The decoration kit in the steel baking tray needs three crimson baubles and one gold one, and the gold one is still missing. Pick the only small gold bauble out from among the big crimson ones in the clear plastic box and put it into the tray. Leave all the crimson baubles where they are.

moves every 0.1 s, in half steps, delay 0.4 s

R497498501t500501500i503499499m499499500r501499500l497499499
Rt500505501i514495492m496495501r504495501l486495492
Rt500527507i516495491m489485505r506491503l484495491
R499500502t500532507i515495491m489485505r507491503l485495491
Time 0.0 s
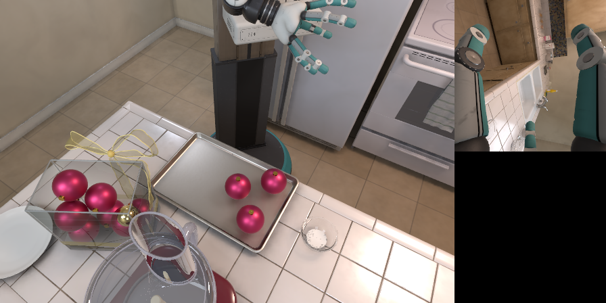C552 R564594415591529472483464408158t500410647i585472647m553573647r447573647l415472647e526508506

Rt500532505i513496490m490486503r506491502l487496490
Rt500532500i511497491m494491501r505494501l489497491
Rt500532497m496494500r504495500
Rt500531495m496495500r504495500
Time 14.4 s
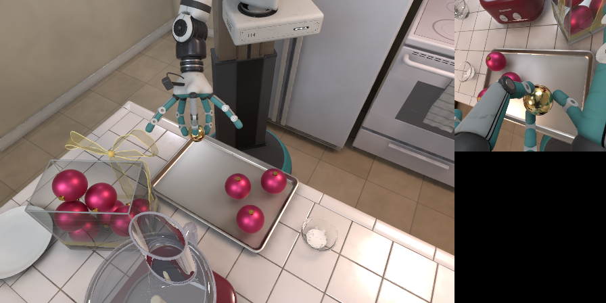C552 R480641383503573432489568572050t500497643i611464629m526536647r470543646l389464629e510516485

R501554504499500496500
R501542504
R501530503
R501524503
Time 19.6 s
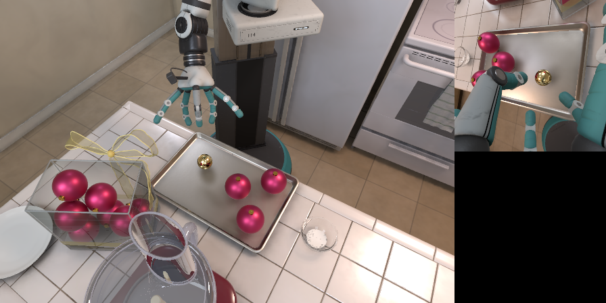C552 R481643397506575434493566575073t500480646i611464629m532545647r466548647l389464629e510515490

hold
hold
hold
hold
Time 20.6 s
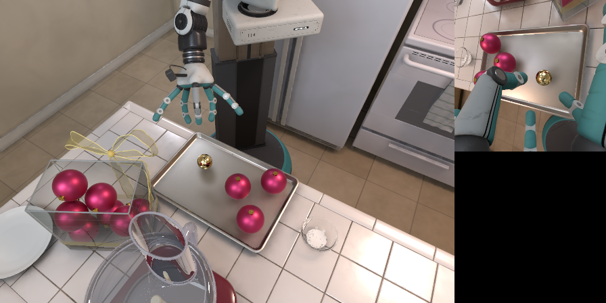C552 R481642397506575434493566575073t500480646i611464629m532545647r466548647l389464629e511514490

done
